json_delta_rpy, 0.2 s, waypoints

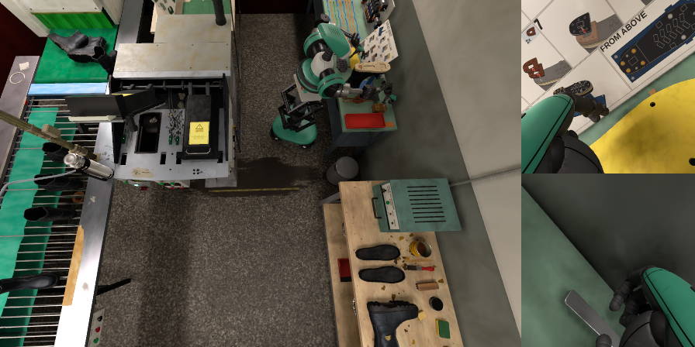R 714 -247 794, -7 -31 -95, 98 -19 -1, 17, tips 17 24 107, 17 69 108, 6 43 74, -10 40 66, -22 39 59. L 588 306 827, 0 0 -100, -98 18 0, 96, tips 15 12 123, 23 -106 124, 6 -106 125, -10 -40 66, -21 -39 60. Base. Camera -711 -1116 2448, 7 26 -96, 98 -21 1

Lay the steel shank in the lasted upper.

{"right": {"position": {"x": -0.8, "y": -0.1, "z": -11.5}, "rotation": {"roll": 0.1, "pitch": -0.5, "yaw": -1.5}, "grip": 0.16, "thumb": {"thumb_x": 0.0, "thumb_y": 1.5, "thumb_z": 0.0}, "index": {"index_x": 0.0, "index_y": -1.6, "index_z": 0.0}, "middle": {"middle_x": 0.0, "middle_y": 0.0, "middle_z": 0.1}, "ring": {"ring_x": -0.1, "ring_y": 0.1, "ring_z": 0.1}, "little": {"little_x": 0.2, "little_y": -0.1, "little_z": 0.0}}, "left": {"position": {"x": -0.3, "y": 0.0, "z": 0.3}, "thumb": {"thumb_x": -0.1, "thumb_y": -0.3, "thumb_z": 0.1}, "index": {"index_x": -0.6, "index_y": -0.1, "index_z": 0.0}, "middle": {"middle_x": -0.4, "middle_y": 0.0, "middle_z": 0.0}, "ring": {"ring_x": 0.1, "ring_y": -0.1, "ring_z": 0.5}, "little": {"little_x": 0.4, "little_y": -0.1, "little_z": -0.1}}}
